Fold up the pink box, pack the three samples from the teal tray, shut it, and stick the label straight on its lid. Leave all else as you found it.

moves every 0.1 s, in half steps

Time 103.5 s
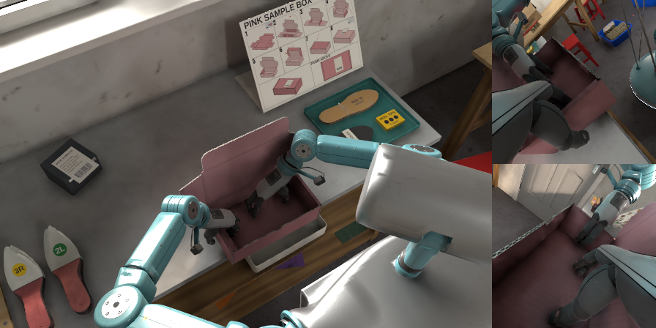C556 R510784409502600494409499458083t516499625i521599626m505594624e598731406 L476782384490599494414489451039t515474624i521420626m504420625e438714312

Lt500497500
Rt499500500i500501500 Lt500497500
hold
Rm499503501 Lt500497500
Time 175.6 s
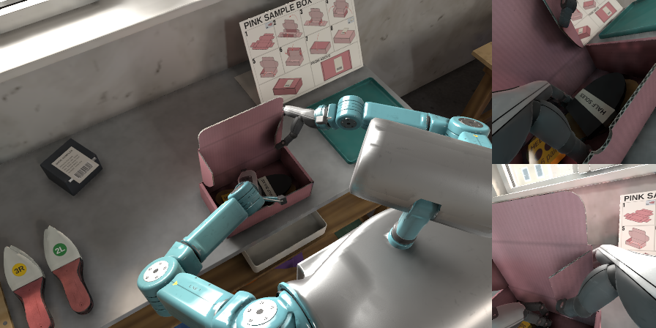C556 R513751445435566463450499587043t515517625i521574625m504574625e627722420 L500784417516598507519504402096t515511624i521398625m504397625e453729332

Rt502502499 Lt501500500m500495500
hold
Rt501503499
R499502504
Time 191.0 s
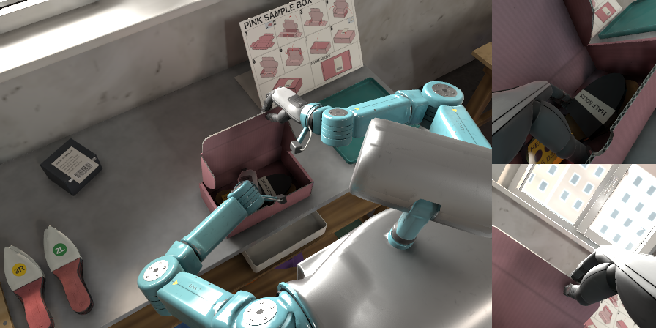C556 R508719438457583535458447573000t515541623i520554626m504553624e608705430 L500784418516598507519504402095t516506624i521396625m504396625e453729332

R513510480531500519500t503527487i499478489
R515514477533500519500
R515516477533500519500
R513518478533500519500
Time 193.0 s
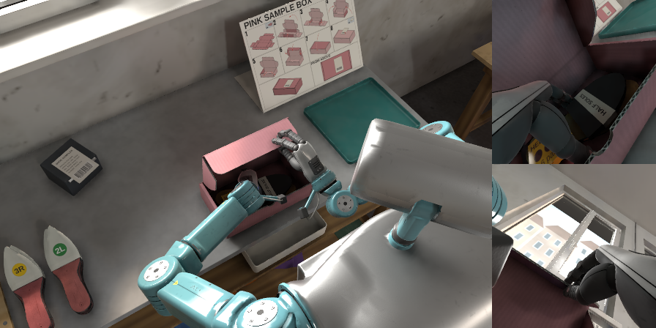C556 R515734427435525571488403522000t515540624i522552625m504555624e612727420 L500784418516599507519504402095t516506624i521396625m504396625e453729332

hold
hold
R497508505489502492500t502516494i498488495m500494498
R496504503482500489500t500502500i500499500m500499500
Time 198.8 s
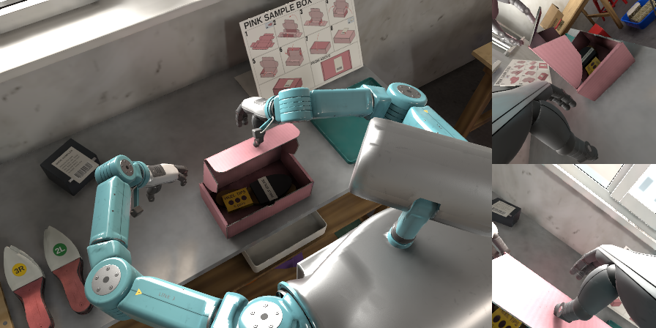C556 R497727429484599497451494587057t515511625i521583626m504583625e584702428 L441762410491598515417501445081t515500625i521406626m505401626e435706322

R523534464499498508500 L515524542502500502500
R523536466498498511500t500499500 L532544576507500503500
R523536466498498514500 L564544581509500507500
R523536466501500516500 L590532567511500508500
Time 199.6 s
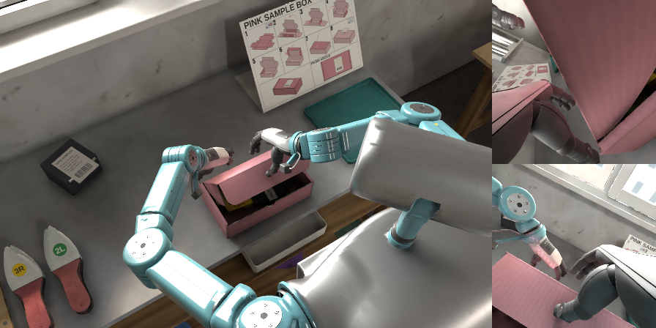C556 R504740417467594496451486586058t515510625i521583626m504583625e598716426 L474773434484595528417502445085t515503625i521403626m505403626e448713340

R503516491505496503500 L572502519
R504528487509494503500 L534500495
R503536491504496499500 L512500484
R499538496497498496500e506508497 L508500485
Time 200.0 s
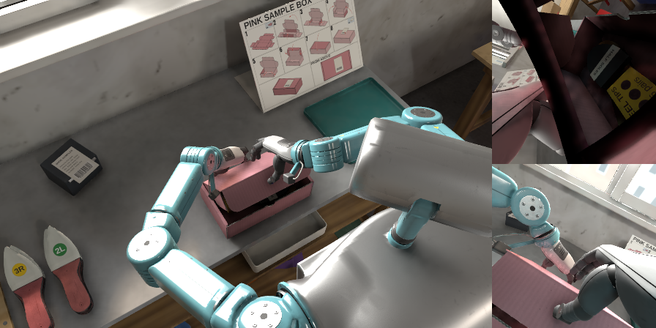C556 R505745414466594497448484584061t515507625i521583626m504583625e600719425 L481773434483594530417503445085t513503625i521403626m505403626e449714341

R498538502493500495500t500503500 L504502489
R499538504493500495500 Lt502498500i501502500
R501540504495502495500t500506500 Lt503493501i501505501m500502500
R500540502t500507500 Lt503489501i501508501m500504500
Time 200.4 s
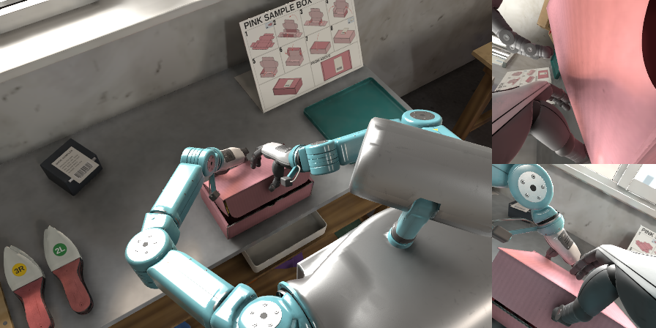C556 R505752414470595492448490585063t516505624i521583626m504583625e600720424 L481773433483594530417503445081t512500625i520405626m505404626e448714341

R502538498507500505500t499509500 Lt503491501i501506501
R505536493514500510500t499510500 Lt503496501i501503501m500502500
R508536489513500508500t500512500 Lt503501500i501499500m500499500
R508532489509502507500t499513500 Lt503503500i501498500
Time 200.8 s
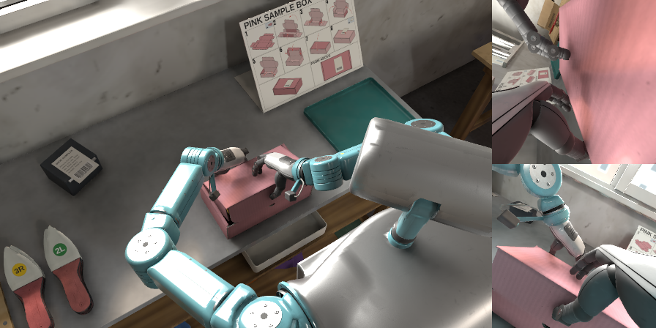C556 R506758412466594498448483584063t515506624i521583626m504584625e603725421 L481773433483594530417503445074t512496625i520407626m505406626e448714341

R505524493t499507500 Lt503504500
R502520498t500508500i500496499m500495500 Li501498500m500499500
Rt500506500 Lt503504500m500499500
hold
Rt499506500
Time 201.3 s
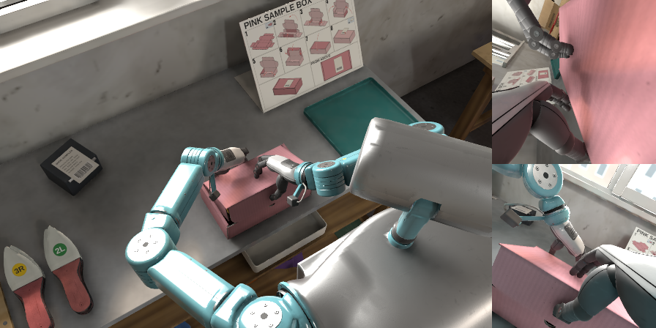C556 R507759411463593501449479584060t516509624i521580625m504588625e604727420 L481773433483594530417503445079t512499625i520405626m505405626e448714341

R498518500494502491500 Lt503499500i501502500m500501500
R498518498487504482500e475490506 Lt503497500i501503500
R498520498480504475500
R498526498474504474500 Lt503500500i501500500
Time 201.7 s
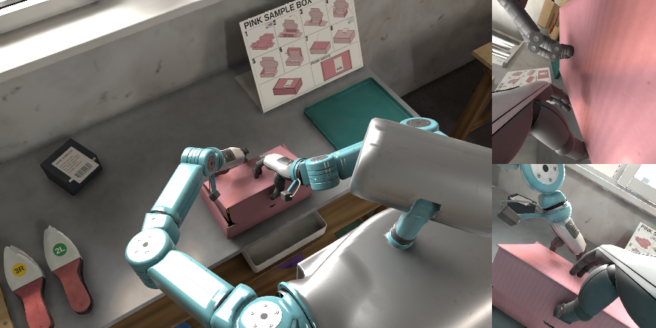C556 R507758411473596495450490586061t515509624i521580625m505589624e600725422 L481773433483594530417503445074t512496625i520408626m505405626e448714341

R500532498470502474500 Lt503502500i501499500m500499500
R500542500466500475500 Lt503504500i501498500
R500552502464500477500 L500504500t503504500
R500562500466500479500 L497504507t503505500i502498500
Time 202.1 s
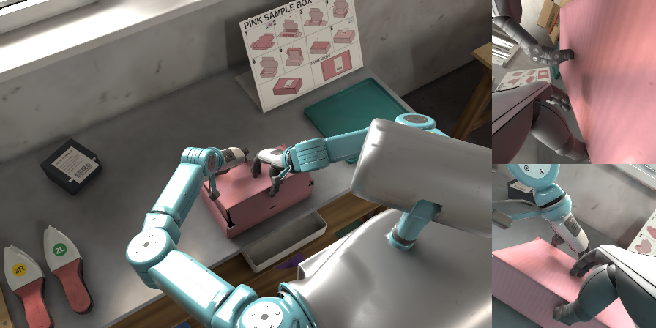C556 R506757412481596481450507587061t514506624i522578624m505585621e596722423 L481773433483594530417503445077t512498625i520406626m505405626e449714341

R504568497471500480500 L494504511
R498502502502500500500t501511500i499501501m499496504 L498504500
Rt501514500
Rt501514500i499499501m499496502
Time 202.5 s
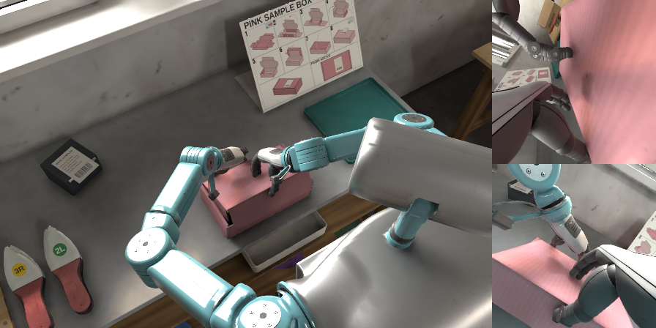C556 R505757412481597483450505587061t514504624i521578625m504582624e596722423 L481773434483594530417503445081t513501625i521405626m505405626e449714341

Rt502511500i500500501m500498501 L502500498500500500500
Rt502510500
Ri500501500 Lt502497500i500502500
Lt502493500i500504500m500502499
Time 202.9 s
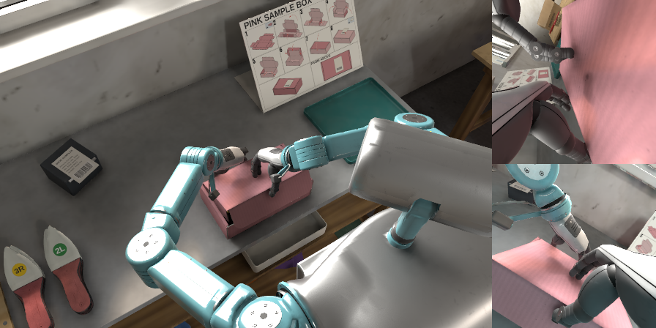C556 R505757412482597482450507586062t514504624i521578625m505583625e595722423 L481773434483594530417503445079t513499625i520406626m505405626e449714341

hold
Lt502497500i501502500m500501500
Lt502502500i501499500m500499500
hold
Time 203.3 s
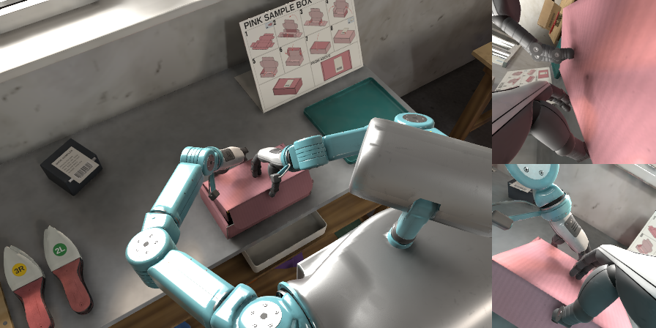C556 R505757412482597481450507586062t514504624i521578625m505583625e595722423 L481773434483594530417503445075t514496625i520407626m505406625e449714341

R502498502503500506500 Lt502504500i501497500m500498500
R512484496509500517500 Lt502504500
R513472494513500520500
R510464498515500518500t499504500i501505500m500502500 Lt502503500
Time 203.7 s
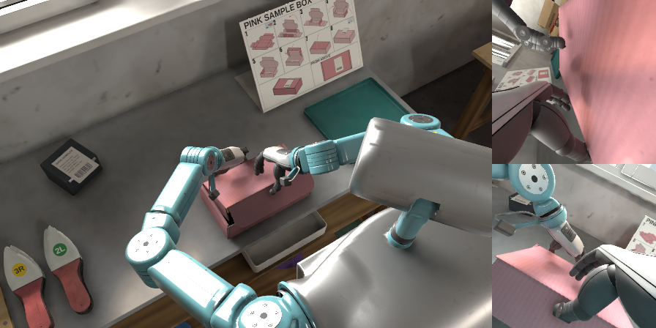C556 R507752411472595488450496586054t517510624i521579625m504581625e600723423 L481773434483594530417503445080t514500625i521405626m505404625e449714341

R503462504512500512500 Li501499500
R499468506509500507500 Lt501502499
hold
R498496502t498500500 Li500499500
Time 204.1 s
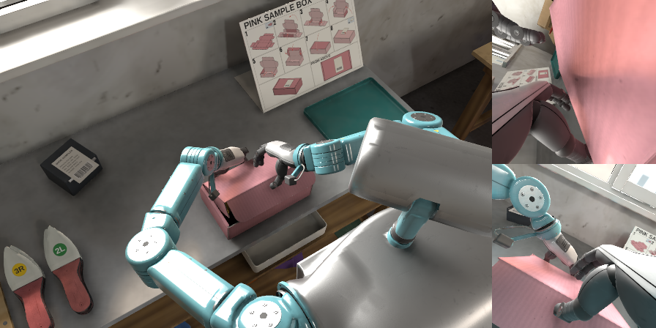C556 R507747412468594493450490586058t516510624i522583625m504583625e601722424 L481773434483594530417503445082t514501624i521405626m505404625e449714341

hold
R500498500 L500500500t501501500
R500488498504500501500
R498478500507498503500 L498500500
R495468505
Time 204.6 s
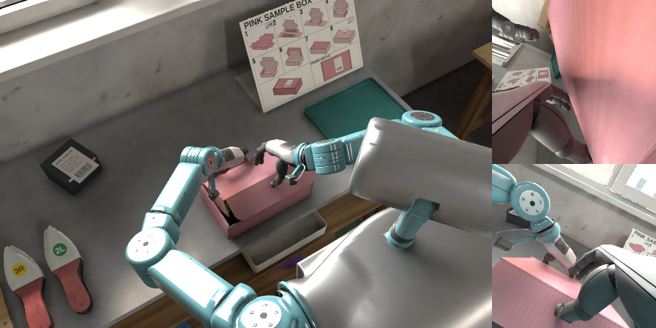C556 R507745412467594494450488586058t514510624i522583625m504583625e600721424 L481773434483594530417503445083t514502624i520404626m505404625e449714341

R492464511
R489466518502500500500
R489470518
R494484511t501500500
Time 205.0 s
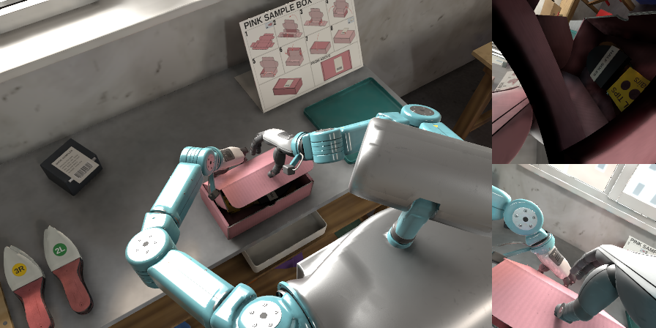C556 R505737415467594496450486585058t514510624i522583625m504583625e598717426 L481773434483594530417503445083t515502624i521404626m505404625e449714341

hold
hold
hold
R506506497486498490500
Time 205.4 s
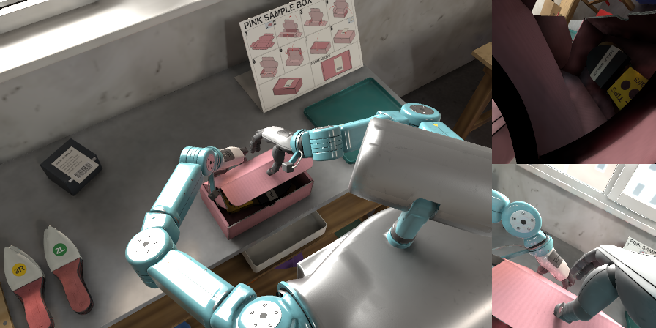C556 R505737416467594495449487585058t515510624i522583625m504583625e598717426 L481773434483594530417503445083t515502624i521404626m505404625e449714341

R511514494477496483500
R509516494486494490500
R507518495500496500500
R506522497513498508500e518510497
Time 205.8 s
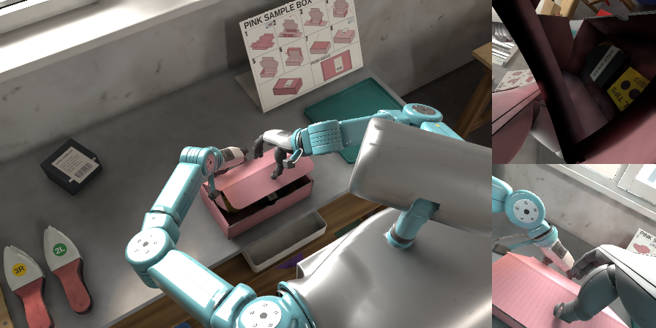C556 R507740414473595487446497584058t516510624i522583625m504583625e599717426 L481773434483594530417503445083t515502624i521404626m505404625e449714341

R502524500520500513500
R498532502511500508500
R495538507500500500500
R495544509493500495500
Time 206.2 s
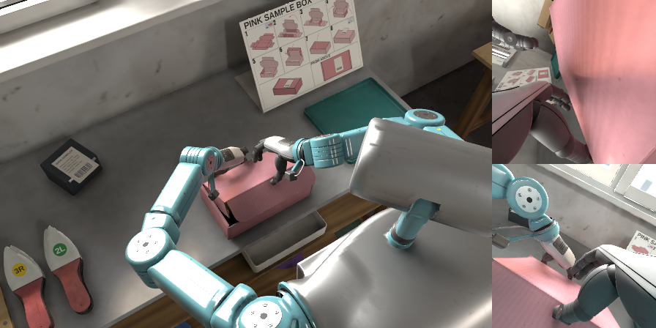C556 R506747415469595493447489584062t516506624i522583625m504583625e601720424 L481773434483594530417503445083t515502624i521404626m505404625e449714341

R495544505493500495500t499504500
R498544502500500500500t499506500
R500542500507500505500t499509501
R500528502t499511501
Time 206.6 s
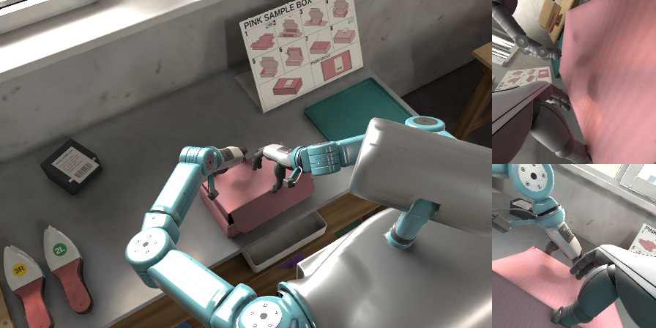C556 R506756415470595492446489584066t515502624i522583625m504583625e603724422 L480773434483594530417503444083t514502624i520404626m505404625e449714341

Rt499514501
Rt500516500
Rt500518500
Rt500519500
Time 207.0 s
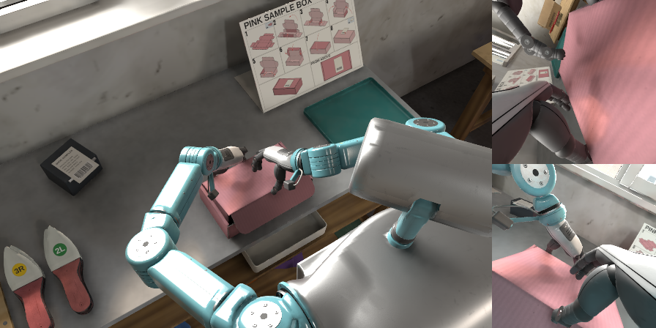C556 R506756415469595492446489584065t515503624i522583625m504583625e603725422 L480773434483594530417503444083t514502624i519405626m505404625e449714341

Rt500519499
Rt500517499
Rt500515499
hold
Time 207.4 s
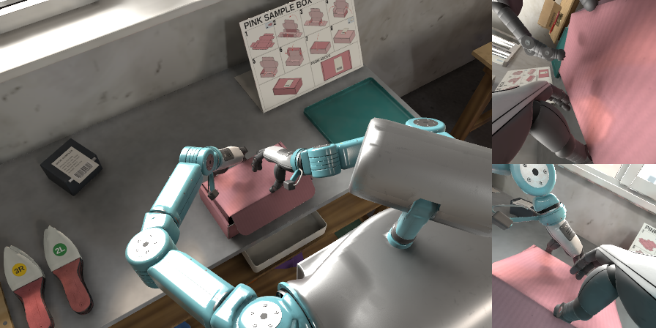C556 R507756415469595493446489584059t515510625i522583625m504583625e603725422 L480773434483594530417503444083t514502624i519405626m505404625e449714341

R496502501500500500500t500510499i500505500m500505500
R496504488491498493500t500507500i500506500m500506500e486492504
R497502478489498492500t501506500
R503496471498498500500t502502500
